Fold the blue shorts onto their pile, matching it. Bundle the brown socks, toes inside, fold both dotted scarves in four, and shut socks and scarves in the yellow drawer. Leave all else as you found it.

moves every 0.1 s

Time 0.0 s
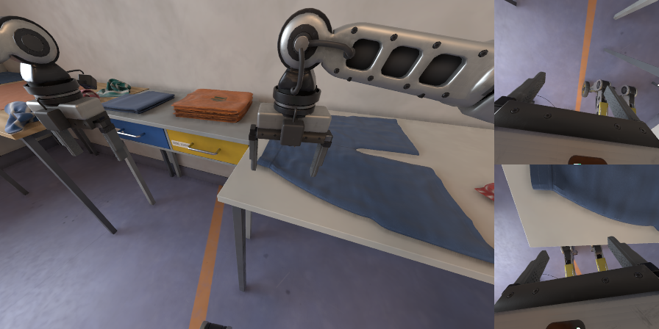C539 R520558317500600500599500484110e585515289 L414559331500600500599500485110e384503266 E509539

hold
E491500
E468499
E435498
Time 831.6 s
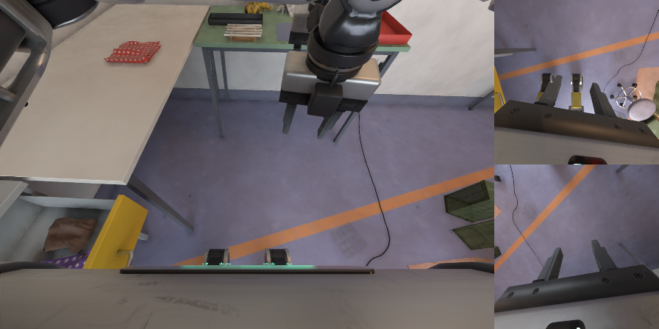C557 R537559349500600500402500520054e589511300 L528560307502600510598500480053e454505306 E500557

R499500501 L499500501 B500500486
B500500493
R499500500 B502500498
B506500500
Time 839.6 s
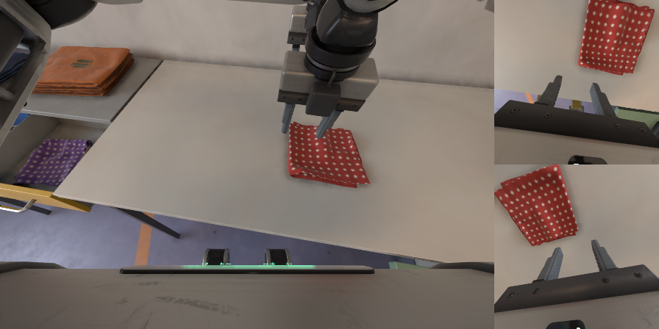C557 R536560349501600500402501520054e589511301 L527560307502600509598500480053e454505306 E500557

R501500499 B503500517
R502499499 B502500510
B501500504
R501500500
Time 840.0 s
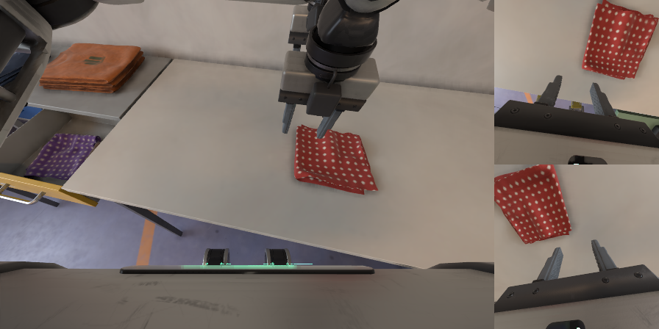C557 R536559349500600500402500520054e589511300 L528560307502600509598500480053e454505306 E500557

hold
hold
hold
R502505500 L502505500
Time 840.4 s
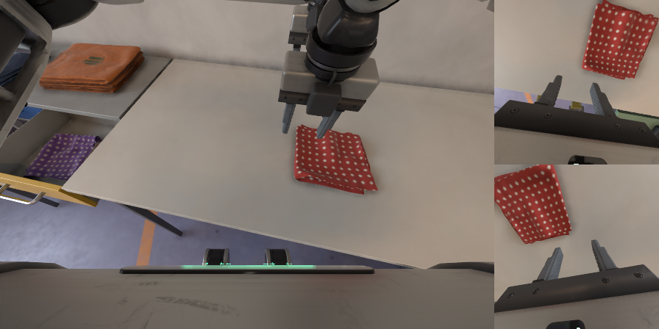C557 R536560349500600500402500520054e589511300 L528560307502600510598500480053e454505306 E500557

R504510499 L505510500
R507517499 L508516501
R510522499 L510521501
R511525499 L512525501
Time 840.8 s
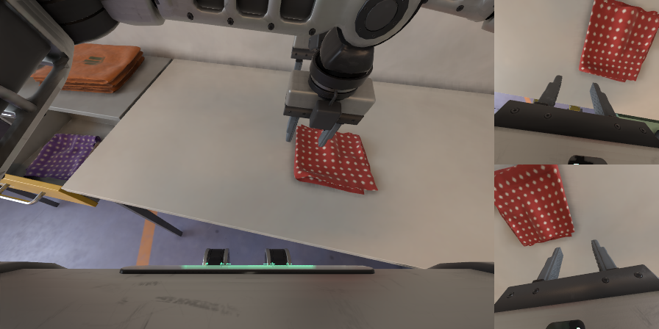C557 R539566349501600500402501520054e592514300 L531566307502600509598500480053e457508307 E500557

R511526498 L512526502499500500503
R511526498 L511526501
R510525499 L511525501
R509524499e506507497 L510524501
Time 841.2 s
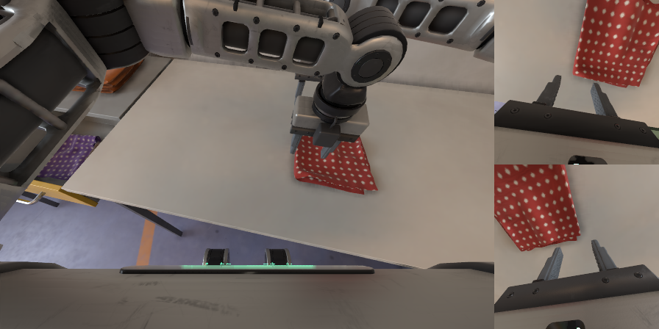C557 R544579348500600500402500520054e596520298 L536579308502600508598500480056e463515307 E500557

R508523499500500500503 L508523501
R506522499 L506521501
R504521499 L505520500499501500500
R503519500 L503519500e506507499
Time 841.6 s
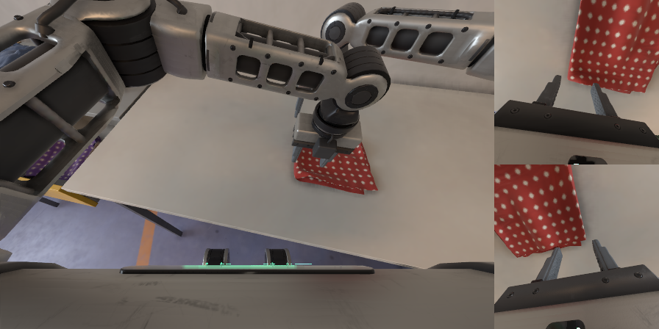C557 R547588348500600500402500520057e597523297 L539588308502600507598500479056e466520306 E500557

R502518500 L502518500
R501517500 L501516500
R500516500 L500516500
R500515500 L500516500
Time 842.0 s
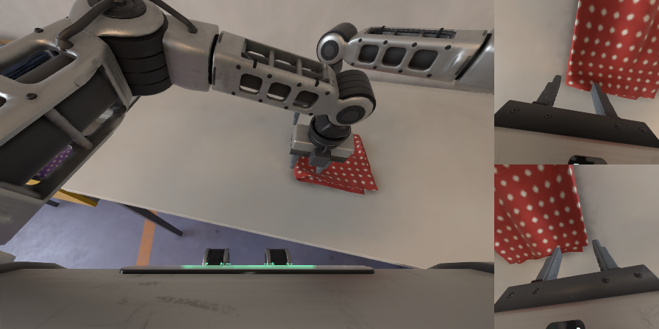C557 R547594348500600500402500520057e597527298 L539594308502600508598500479056e468523306 E500557

R500515500 L500515500
R500514500 L500514500
R500513500 L500512500
R500510500 L500510500
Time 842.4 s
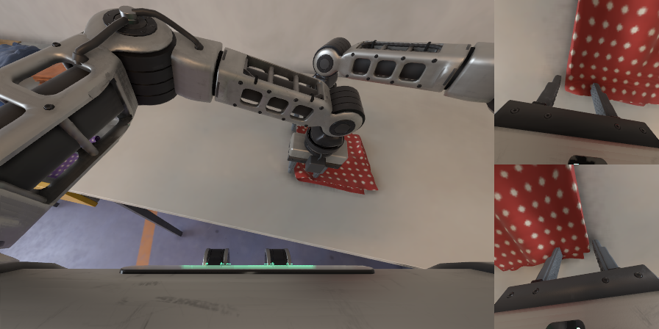C557 R547601348500600500402500520057e597530298 L539601308502600508598500479056e468527306 E500557

R500508500 L500508500
R500506500 L500506500
R500504500 L500504500
hold
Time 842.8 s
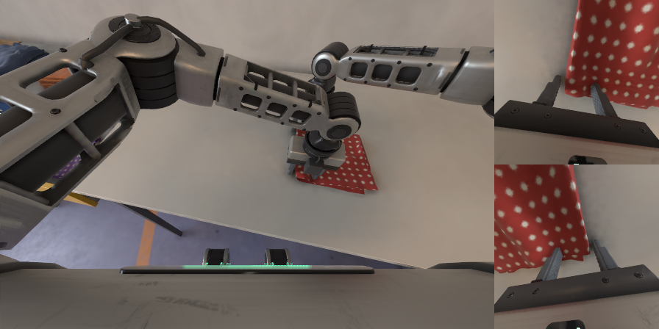C557 R547602348501600500402501520058e596531298 L539603308502600508598499479056e469528306 E500557

R500504500500501501500
hold
hold
R500504499500500501495 L500502500500500501496
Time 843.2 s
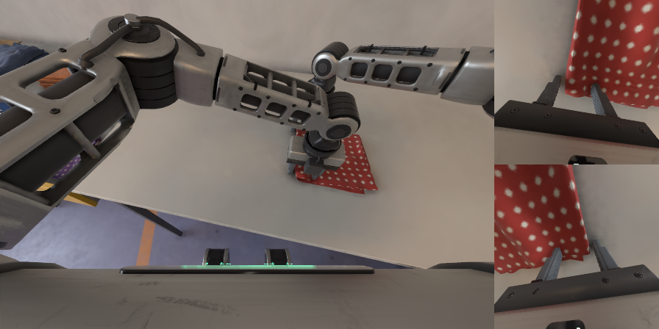C557 R547602348501600500402501521057e596531298 L539603308502600508598499479055e468528306 E500557

hold
hold
R500504500499499501495 L500502500500500501495
hold
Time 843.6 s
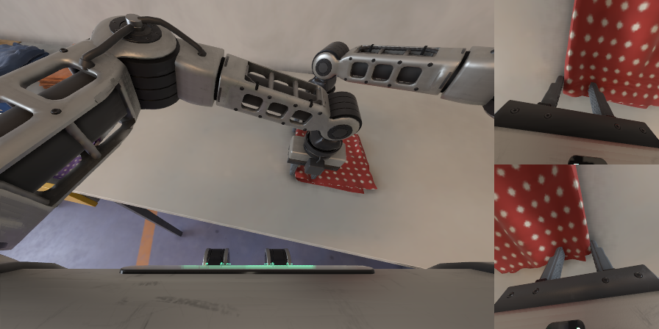C557 R547602348501600500402501521048e597531298 L539602308502600508598500479047e469528306 E500557

R500504499500500501500
hold
hold
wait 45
R500504500499500501494 L500503500500500500494
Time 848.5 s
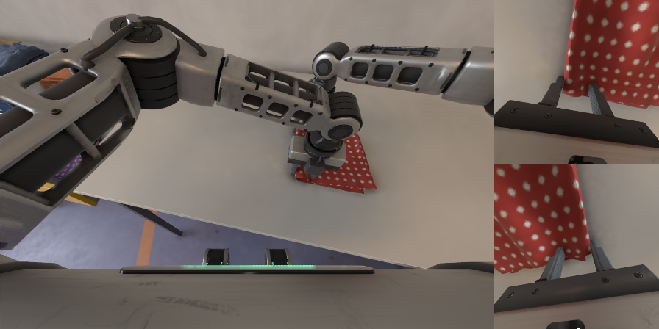C557 R547602348500600500402500521048e597531298 L539602308502600508598500479047e469528306 E500557

R501504499
R502504499500500500490 L500502500500500501495
L501502500
R502504499500500501494 L501502500500500501496
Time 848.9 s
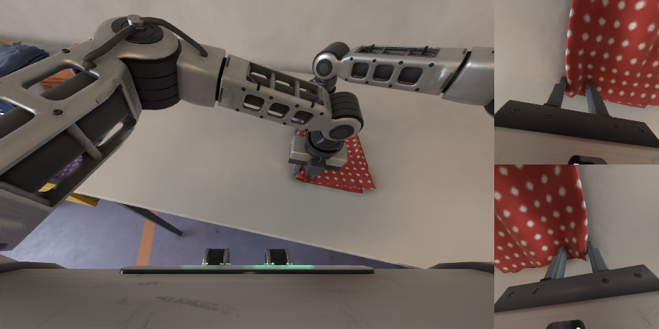C557 R548602348501600500402501521032e597531298 L540602308502600508598499479033e469529306 E500557

R503504499e502498499 L502502499
R503504499499500501496 L502502499500500501495
R503504499 L502502500
R503504499500500500495 L503502500500500500495
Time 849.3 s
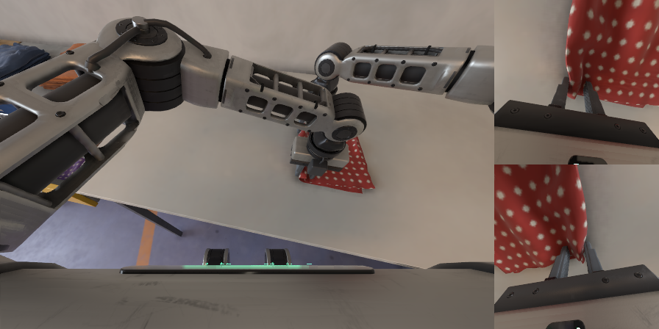C557 R549603348500600500402500521023e597530298 L541603308502600508598500479023e471529306 E500557

R504504499 L503502499
R505504499500500500495 L503502499500500500494
R505504498 L504502499
R505504499500500501496 L504502499499500500495
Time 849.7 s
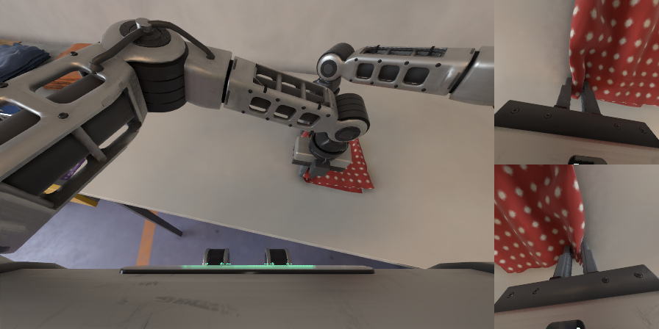C557 R550603347501600501402500521014e599530297 L542603308502600508598500479014e472529305 E500557

R505504499 L504502498
R505503499499500500493 L504502498500500500493
R506503498499500500493 L505502498500500500493
R506503499 L505502499
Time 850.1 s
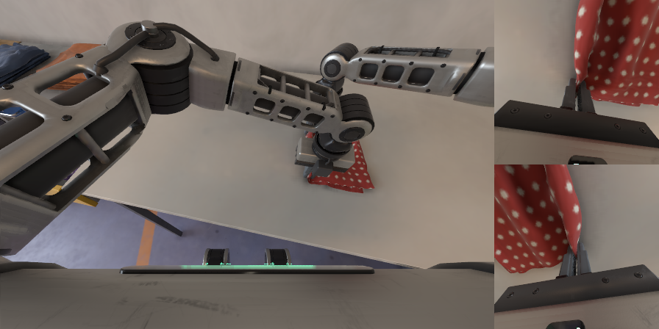C557 R552603347500600500402500521005e600530296 L544603307502600508598500479006e473529305 E500557

hold
L502502499
hold
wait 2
R502501500 L500500499
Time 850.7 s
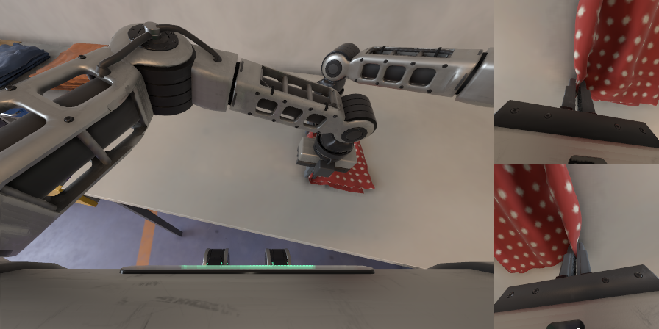C557 R552603347500600500402500521005e600530296 L545603307502600508598500479006e474530304 E500557

R502499500 L500498499
R502495500 L500494500
R501490500 L500490500500500500495
R500487500 L500487500
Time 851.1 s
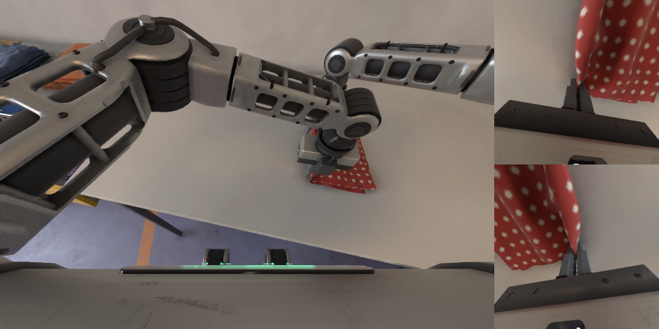C557 R553600347500600500402500521005e601529295 L544599307502600508598500479003e473528304 E500557

R500485500 L500486500
R500484500 L500485500
R500484500 L500484500e499489500
R500483500 L500483500e499487500
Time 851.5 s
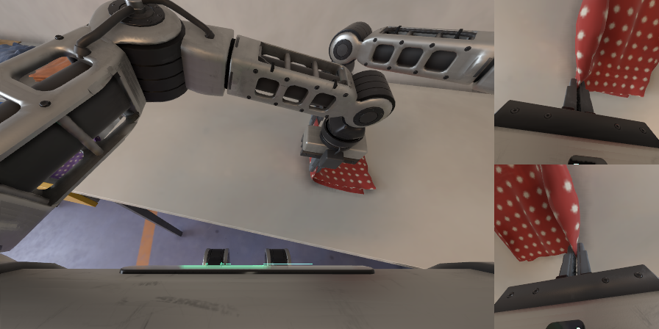C557 R553593347500600500402500521005e601527295 L544593307502600508598500479003e473524305 E500557

R501482500 L500482500
R501482500 L500482500
R500482500 L499482500
R499480500 L499480500
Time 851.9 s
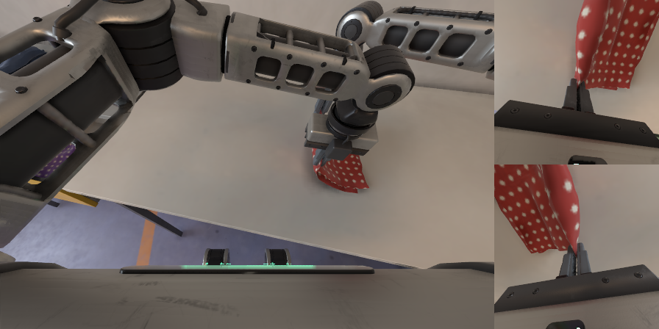C557 R553585347500600500402500521005e602524294 L544585307502600508598500479003e472520305 E500557

R499478500500501500500 L499478500
R499476500e499488500 L499476500500501500500
R498473500500501500500e498485500 L497473500499502501500
R496471500500502499500 L495471500
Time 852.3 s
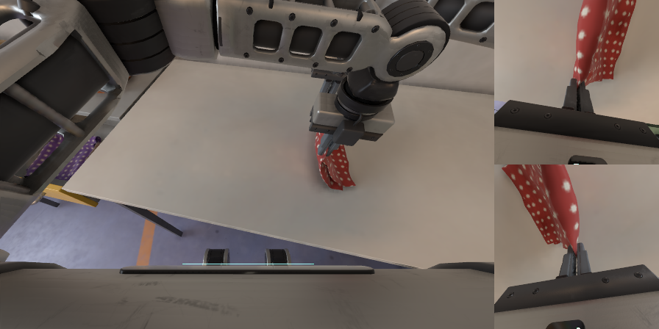C557 R552574347500600500403500522005e602518294 L543574307501600507597500477003e471515305 E500557

R496471499 L494471501500501500500
R495471500500501500500 L493472501500502500500
R495474500500502500500 L493474500e492485499
R495479500 L492478500500501500500e492486499
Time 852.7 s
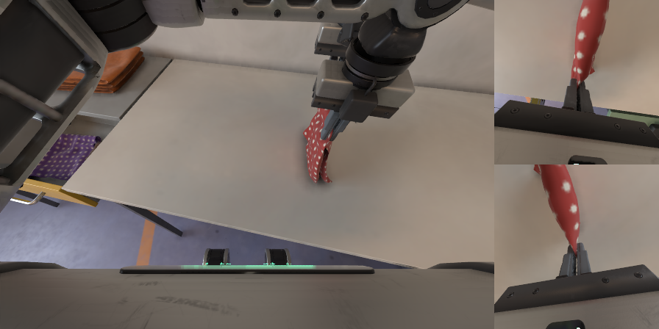C557 R550562346500600500403500525005e600514294 L540562307502600507597500475003e468509304 E500557

R494483499500502500500 L491483501500502500500
R494487499500506500500 L489488501499507500500
R494490499500511500500 L486491502499511500500
R494492497500513501500 L482492502500513500500
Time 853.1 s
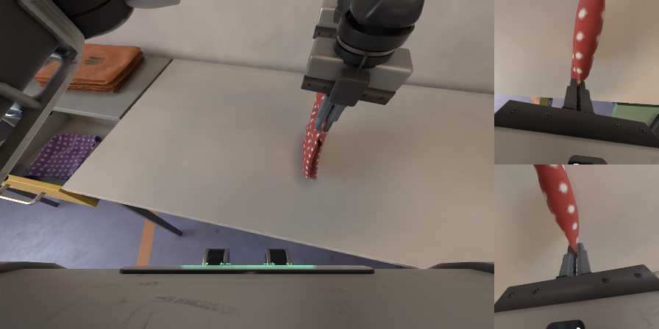C557 R547556346500600500407500536005e598511295 L535556308503600506593500464003e462506305 E500557

R493493496499513501500 L479493503500513501500
R492493495499513500500 L476493504499513501500
R491494495500513500500e496491500 L473494505499513500500
R491495494500513500500e498492499 L471495505500513500500
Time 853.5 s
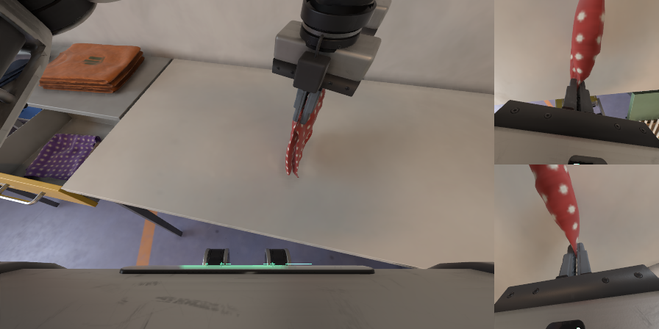C557 R544554344499600500414500551005e597508295 L526554309503600505586500449003e452506307 E500557

R491496493500513500500 L472496504500513501500
R491497493500513500500 L473497504499513501500
R491497493499513500500 L473498505499513501500
R490498492499513500500 L475498505500513500500
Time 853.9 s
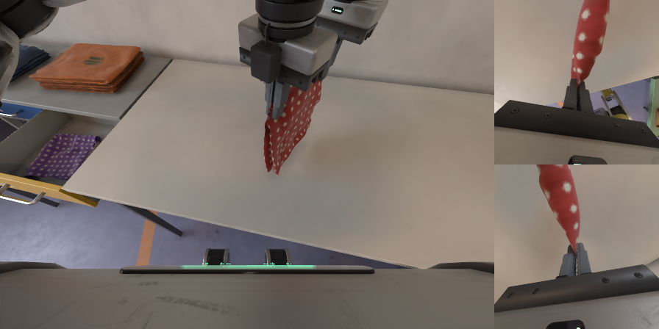C557 R540552341499600499428500569005e596507295 L512552311504600504572500431003e440508307 E500557

R491499492500513500500 L478499504500513500500e479502498
R491500492500513501500 L479500504500513501500e480501497
R491500492500513501500 L480500505499514501500
R490500491500514500500 L480500505499514501500
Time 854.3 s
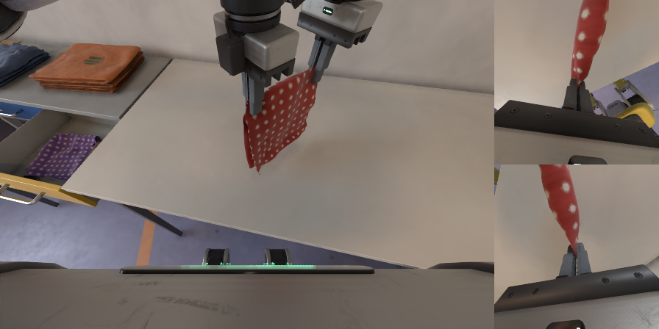C557 R537552337499600500441500580005e595506296 L504552313504600503559500419003e431509306 E500557

R490500491499514500500 L480500505500514500500
R490500490499513501500 L481500506500514500500
R489500489500513501500e498494499 L482500506500513501500
R489500489500514500500 L482500506500513501500
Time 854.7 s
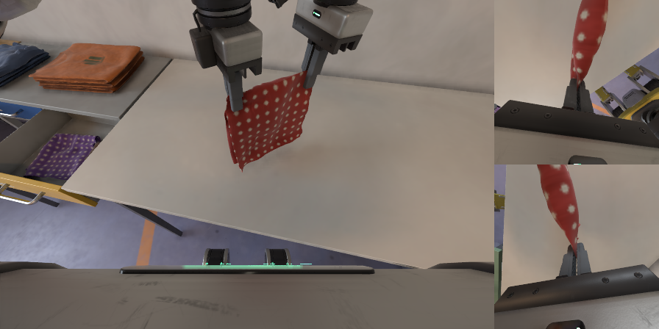C557 R531552332498600500461500592005e594504296 L495552316504600501539500408003e424511305 E500557

R489500488500514500500 L482500506500514500500
R489500488500513500500 L483500507500514500500
R489500488499513501500 L483500507500513501500
R489500487499514501500 L484500506500513501500
